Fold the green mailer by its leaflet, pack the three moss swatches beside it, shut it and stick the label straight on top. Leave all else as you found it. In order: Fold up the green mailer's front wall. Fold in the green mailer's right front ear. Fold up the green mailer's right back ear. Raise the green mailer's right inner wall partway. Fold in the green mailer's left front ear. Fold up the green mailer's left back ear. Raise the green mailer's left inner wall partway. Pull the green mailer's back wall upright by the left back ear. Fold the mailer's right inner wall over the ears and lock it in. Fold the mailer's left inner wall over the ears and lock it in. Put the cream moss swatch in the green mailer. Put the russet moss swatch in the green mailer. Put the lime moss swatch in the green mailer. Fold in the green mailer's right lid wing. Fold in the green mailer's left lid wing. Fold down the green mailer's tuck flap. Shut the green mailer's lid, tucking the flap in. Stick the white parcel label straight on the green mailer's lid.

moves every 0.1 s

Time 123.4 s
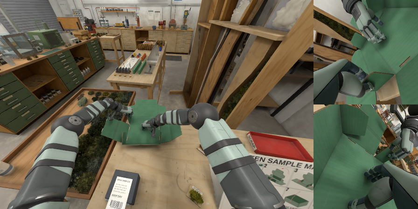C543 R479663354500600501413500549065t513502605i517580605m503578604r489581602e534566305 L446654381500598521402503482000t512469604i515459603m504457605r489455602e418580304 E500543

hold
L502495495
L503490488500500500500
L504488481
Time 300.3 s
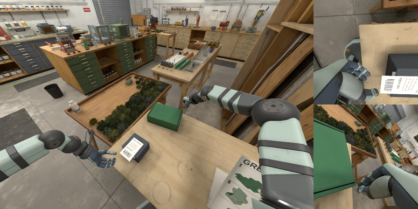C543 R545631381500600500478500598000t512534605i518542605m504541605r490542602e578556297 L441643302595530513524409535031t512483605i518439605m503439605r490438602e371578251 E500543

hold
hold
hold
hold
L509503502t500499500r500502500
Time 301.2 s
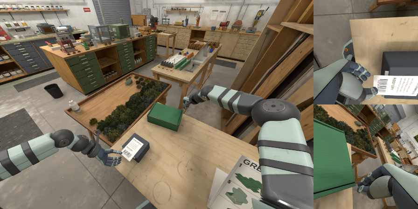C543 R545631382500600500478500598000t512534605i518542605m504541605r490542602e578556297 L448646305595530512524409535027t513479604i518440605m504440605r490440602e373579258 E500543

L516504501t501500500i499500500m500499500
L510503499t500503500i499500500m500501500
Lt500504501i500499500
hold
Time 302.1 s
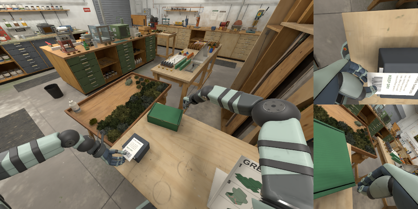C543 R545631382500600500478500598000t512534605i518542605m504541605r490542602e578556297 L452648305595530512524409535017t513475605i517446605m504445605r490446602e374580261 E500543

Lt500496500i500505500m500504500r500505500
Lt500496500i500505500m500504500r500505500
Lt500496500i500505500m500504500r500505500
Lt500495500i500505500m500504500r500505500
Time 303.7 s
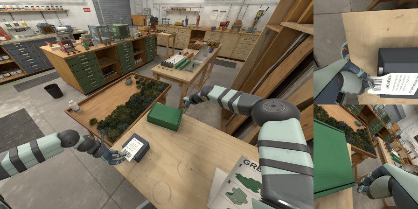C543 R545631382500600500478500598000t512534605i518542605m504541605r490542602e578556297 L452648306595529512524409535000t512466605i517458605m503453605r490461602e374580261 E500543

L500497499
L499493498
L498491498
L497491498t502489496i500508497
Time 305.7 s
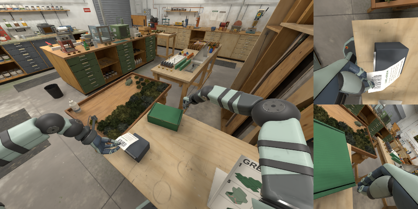C543 R545630382500600500478500598000t512534605i518542605m504541605r490542602e578556298 L452623312595529513523409535000t513466605i518458605m503454605r490461602e375572261 E500543

L541502541499496500500t501489496i498509497e526499549
L540501540500496500500t502488495i498510496m500503498
L539500538501496499500t502486495m500504498
L539500538501497499500
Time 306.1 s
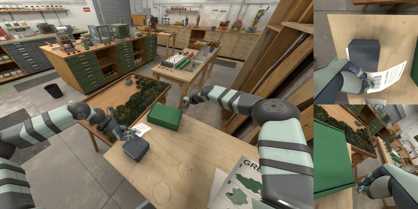C543 R545631381500600500478500598000t512534605i518542605m504541605r490542602e578556297 L468624328594529518521409537000t512465604i516458605m503455605r490461602e385571279 E500543

L539501538500497500500m500503499
L539501539500496500500t503487495
L539501540500496499500
L539501540500496499500
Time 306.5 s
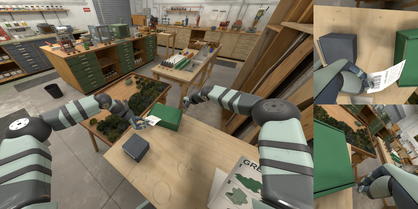C543 R545631381500600500478500598000t512534605i518542605m504541605r490542602e578556297 L485625345593528522518409538000t512465605i516458605m503455605r490461602e402570294 E500543

L539501539500496500500
L539500538500496500500
L538500538500496499500
L538501539500496499500
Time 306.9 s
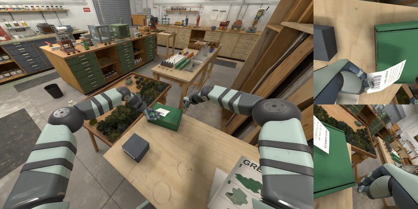C543 R545631381500600500478500598000t512534605i518542605m504541605r490542602e578556297 L502625362592528526516410540000t512465605i516458605m503455605r490461602e424570304 E500543

L536500537501497499500
L523498523
hold
Lt502489496m501502499
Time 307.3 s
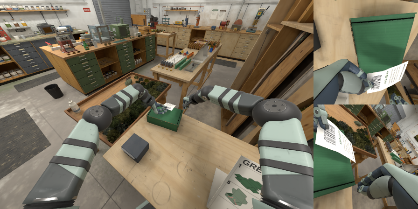C543 R544631381500600500478500598000t512534605i518542605m504541605r490542602e577556297 L512626372592527528514410540000t512465605i516458605m503455605r490461602e443571306 E500543

L496499497501499500500t502492497i500509497
hold
Lt502491497
Li501506497m500501499
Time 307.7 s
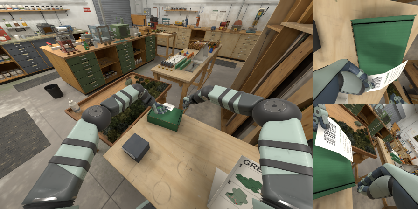C543 R545630381500600500478500598000t512534605i518542605m504541605r490542602e578556297 L512625373592527529514409540000t512467605i516459605m504455605r490461602e444571307 E500543

L499499498
L497504497499499498500t502491497i500505498
L495512496498497496500t502492497i499503499
L494520496497496494500t502493498m499501500
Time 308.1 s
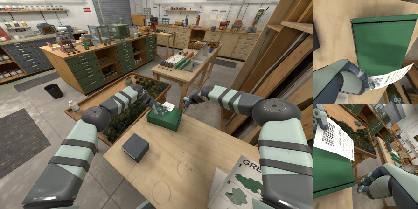C543 R545631381500600500478500598000t512534605i518542605m504541605r490542602e578556297 L511628373592525531511410541000t512467605i517460605m504454605r490461602e441574307 E500543

L494522496497497493500i500502499
L495520495497498494500t502494498
L497517494
L497514493
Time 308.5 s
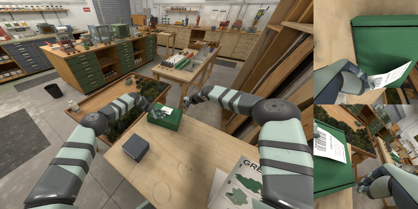C543 R545631381500600500478500598000t512534605i518542605m504541605r490542602e578556297 L510636371592519533503411545000t512468605i517460605m503454605r490461602e438581306 E500543

L497513492i500501500
L498510494m501500500
L498504496t502494499
Li500503499
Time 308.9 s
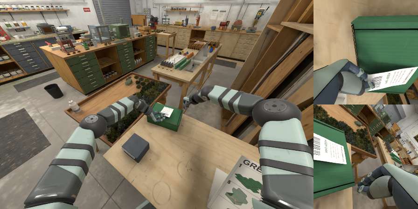C543 R545631381500600500478500598000t512534605i518542605m504541605r490542602e578556297 L509640370592519533503411545000t513467605i518459605m504454605r490461602e436583306 E500543

hold
L500499498
hold
hold
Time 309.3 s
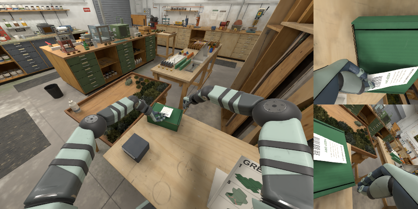C543 R545631381500600500478500598000t512534605i518542605m504541605r490542602e578556297 L509640370592519533503411545000t513467605i518459605m504453605r490461602e436583306 E500543

hold
hold
L498499497
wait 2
L499500498
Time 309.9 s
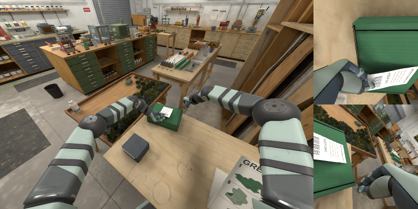C543 R545631381500600500478500598000t512534605i518542605m504541605r490542602e578556297 L509640370592519533503411545000t513467605i518459605m504453605r490461602e435583306 E500543

hold
L500499498
L502494497
L504490495
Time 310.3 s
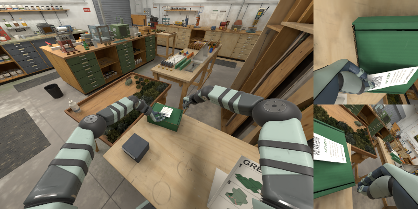C543 R545631381500600500478500598000t512534605i518542605m504541605r490542602e578556297 L509640370592519533503411545000t513467605i518459605m504453605r490461602e435583306 E500543

L507490494
L509494494
L507503495
L502510497
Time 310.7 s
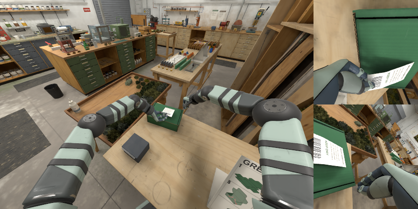C543 R545631381500600500478500598000t512534605i518542605m504541605r490542602e578556297 L512638368592519533503411545000t513467605i518459605m504453605r490461602e436582306 E500543

L499509498
L499503498
hold
hold
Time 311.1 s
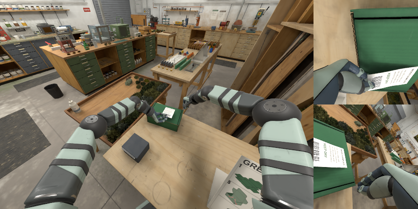C543 R545631381500600500478500598000t512534605i518542605m504541605r490542602e578556297 L512640368592519533503411545000t513467605i518459605m504453605r490461602e436584306 E500543

R485502503
R470505508
R461507510
R461507511
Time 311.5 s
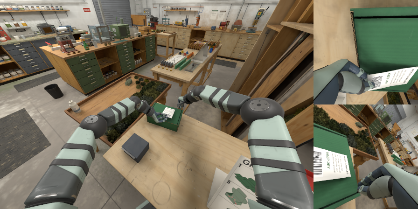C543 R535633384500600500478500598000t512534605i518542605m504541605r490542602e569558301 L512640368592519533503411545000t513467605i518459605m504453605r490461602e436584306 E500543

R463509509e465518513
R467510508500501500500e467520510
R473513507
R478515506
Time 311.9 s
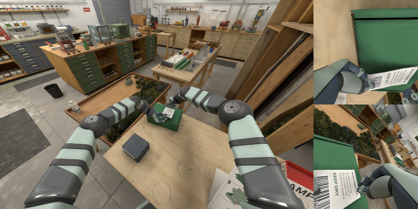C543 R521637388500600500479500598000t512534605i518542605m504541605r490542602e557565305 L512640368592519533503411545000t513467605i518459605m504453605r490461602e436584306 E500543

R487514502
R495510499
R500507498501500500500
R501507497
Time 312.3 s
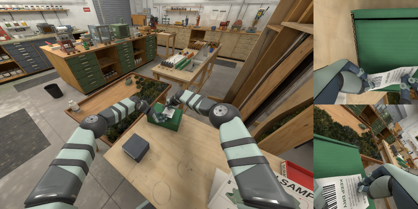C543 R518642389500600500479500598000t512534605i518542605m504541605r490542602e553569306 L512640368592519533503411545000t513467605i518459605m504453605r490461602e436584306 E500543

hold
Rt501505498i500496498
Rt501509497i499493498m500498499
Rt501511495i499493497m500497498
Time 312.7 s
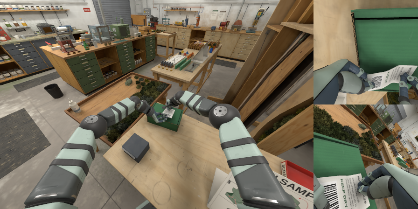C543 R518643390500600500479500598000t512535604i518542605m503541605r490542602e553569306 L512640368592519533503411545000t513467605i518458605m504453605r490461602e436584306 E500543

Rt501510496 Lt502496499i499503499
Rm500498499 Lt501499500i500501500
R501501498 Lt500501500i500499500m500499500
Lr500499500
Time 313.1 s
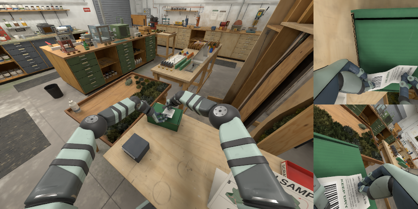C543 R518643390500600500479500598000t512536604i517541605m503541605r490542602e553569306 L512640368592519533503411545000t513468605i518458605m504453605r490461602e436584306 E500543

Lt500501500m500498500r500498500
Li500497501m500498500
Lt500502499i501493501m500496500r500496500
Lt500506499i500488500m500491500r500493500
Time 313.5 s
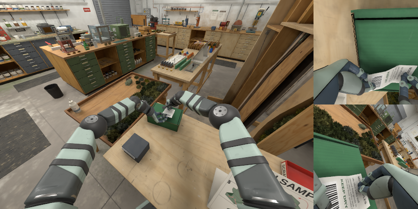C543 R518643390500600500479500598000t512536604i517542605m503541605r490542602e553569306 L512640368592519533503411545002t513469605i518458606m504452605r490459602e436584306 E500543

Rt502506498i500495498m500499499 Lt500508499i500482499m500487500r500490500
Rt501502499i500498499m501500500 Li500481498m500485501r500487500
Rt501501499 Li499488497m500486501r500492500
Li500492499m499488501r500495500
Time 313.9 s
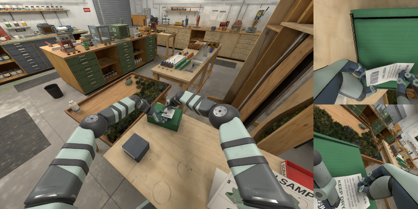C543 R518643390500600500479500598000t512534604i518542605m504541605r490542602e553570306 L513639369593519533502410544021t513477604i518443604m504442604r490446602e437583307 E500543

Rt501506498i500496499m500498500 Li500495500m499490501
Rt501511496i499494498m500497499 Li500496501
Rt502511497i499494498 Li500497501
L499506497i501498501
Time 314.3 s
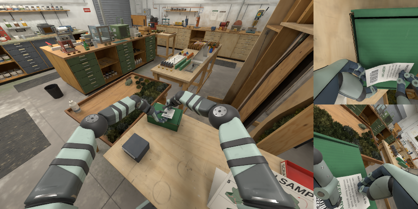C543 R518643390500600500479500598000t512535604i518541605m504540605r490542602e552570307 L513639369592519533503411545024t513477604i517441604m503441604r490445602e437583307 E500543

L499504498i501499502
R500502499 L499502498i501500502m500492502
R500504499 L499501497t500501501i500498501m500495502r500498500
R500505499t502510496 L497500491t500501500i500501500m501499501
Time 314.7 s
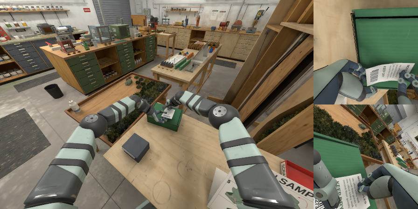C543 R518643390500600500479500598000t512535604i518541605m504540605r490542602e552570307 L512638369592520533503411545026t513477604i518440606m503439605r490444602e436583307 E500543

R500506498 L494498486i500503499m501503500
R500507498 L489496484m500504500
L485495484t500503500i500499500m500501500r500497500
L479493485t500506500i500494500m500496500r500494500
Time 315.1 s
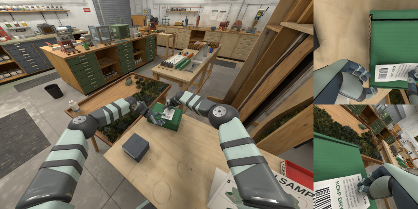C543 R518643390500600501479499598000t512535604i518541605m504540605r490542602e552570307 L508637363592519533503411545024t513479604i518442605m503441606r489442602e426583306 E500543

L473490486t500509500i500491500m500492499r500491500
L466487487t500509500i500492500m500492500r500492500
L463487488t500506500m500495500
L461486488
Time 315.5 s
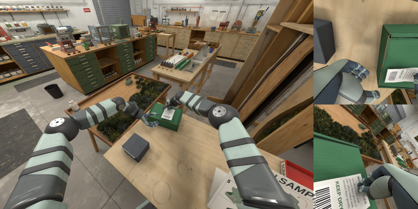C543 R518643390500600501479499598000t512535604i518541605m504540605r490542602e552570307 L495632357592519533503411545043t513488604i518433605m503433605r489433602e411580301 E500543

L464487489
L478492493
L492498497499500500500
hold
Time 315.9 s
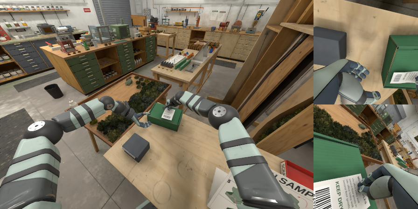C543 R518643390500600501479499598000t512535604i518541605m504540605r490542602e553570307 L485629355592519533502411545044t513489604i518432605m503432605r489432602e403578296 E500543

hold
hold
L501500500
L502500501
L502500502
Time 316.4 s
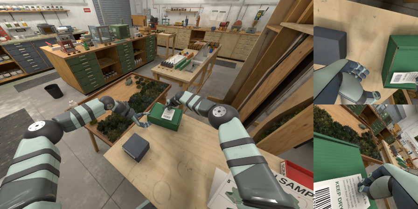C543 R518643390500600501479499598000t512535604i518541605m504540605r490542602e552570307 L485629355592519533503411545044t513489604i518432605m503432605r489432602e403578297 E500543

hold
hold
R501505498
R501497498 L501500500
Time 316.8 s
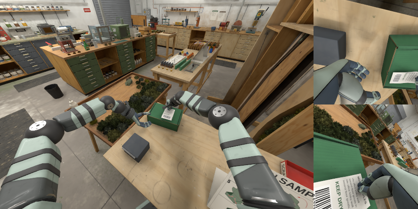C543 R518643390500600500479500598000t512535604i518541605m504540605r490542602e553570307 L485629355592519533503411545044t513489604i518432605m503432605r489432602e404578297 E500543

R499489495
R493488480
R487492464
R490501469
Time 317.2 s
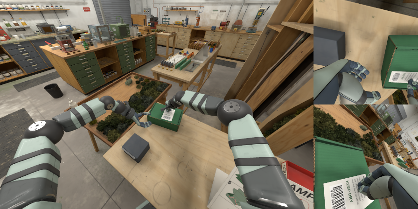C543 R514640380500600500479500598000t512536604i518541605m504540605r490542602e557563304 L485629354592519533503411545044t513489604i518432605m503432605r489432602e403578295 E500543

R497508486
R500513497
R500513500
Rt501506498i499496498m500499499
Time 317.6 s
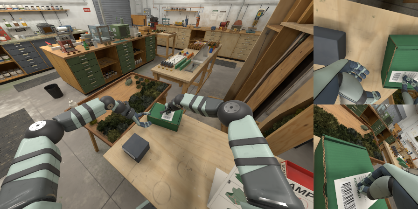C543 R514644380500600501479499598000t512535604i518541605m504540605r490542602e558564305 L485629355592519533503411545044t513489604i518432605m503432605r489432602e404578296 E500543

R501504498t501505499i500497499
R501496497t502508497i499495498
R500487494t502510497i499494498m500498499
R494486483t502510496i499493497
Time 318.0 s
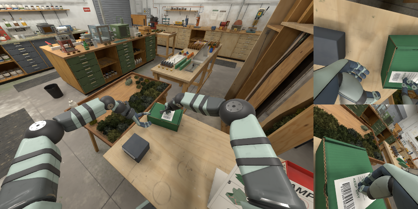C543 R514641378500600500479500598000t512536604i517542606m504541605r490542602e559562304 L485629354592520533503411546044t513489604i518432605m503432605r489432602e404578295 E500543

R489493471e507491497
R490503475e504502500
R496509489
R500513497
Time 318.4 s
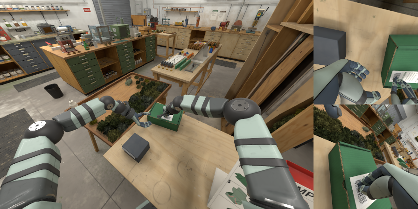C543 R510642371500600500479500598000t512537603i517542605m504541605r490542602e561561304 L485629355592519533502411545044t513489604i518432605m503432605r489432602e404578296 E500543

R501513499
R501508499t502505498i500495498m500498499
Rt502504499i500497499m500499500
Rt502508497i500495498m500498499
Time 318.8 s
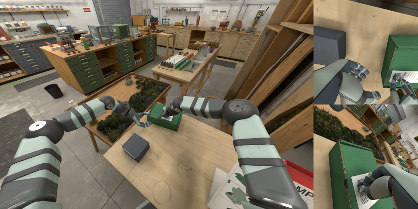C543 R510644371500600501479499598000t512535604i518541605m504540605r490542602e561562305 L485629355592519533503411545044t513489604i518432605m503432605r489432602e404578297 E500543

Rt502510497i499494498
hold
hold
R503491496 L500500500
R506477492t503508497r500501500
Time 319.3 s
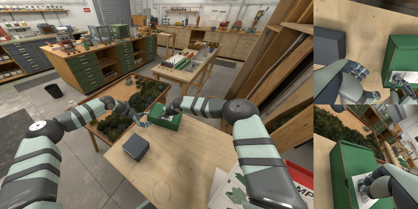C543 R511643370500600500479500598000t511536604i517541605m503541605r490542602e561561304 L485629355592519533502411545044t513489604i518432605m503432605r489432602e404578296 E500543

R511467487t502501499i500502500m500505500r499507501
R516469480t501486501i501516502m500518502r499516501
R520472475t501476501i501521501m499522502r500524500
R522476473t501478500i500522500m500520500r501518499
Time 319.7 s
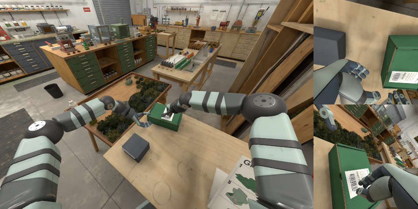C543 R516631363500600500479500598016t512525605i518552608m503556606r489557603e570551298 L485629354592519533502411545044t513489604i518432605m503432605r489432602e403578296 E500543

R524478472i500516499m500512499r501511499
R522480474i500509498
R514486483
hold
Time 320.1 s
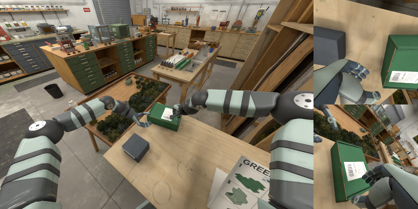C543 R524623354500600500479500598043t513512604i518567606m503567606r490568602e580545291 L485629355592520533503411545044t513489604i518432605m503432605r489432602e403578296 E500543

hold
hold
hold
hold
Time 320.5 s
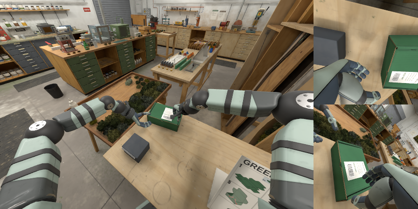C543 R525623353500600500479500598043t512511604i518568605m503568606r490568602e580545291 L485629355592519533503411545044t513489604i518432605m503432605r489432602e404578296 E500543

hold
hold
hold
hold
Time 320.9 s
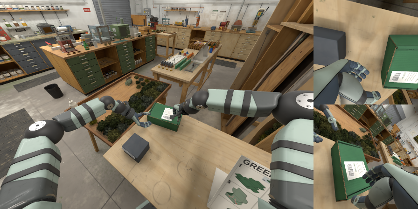C543 R525623353500600500479500598043t512511604i518568605m503568606r490568602e580545291 L485629355592519533503411545044t513489604i518432605m503432605r489432602e403578296 E500543

hold
hold
hold
hold
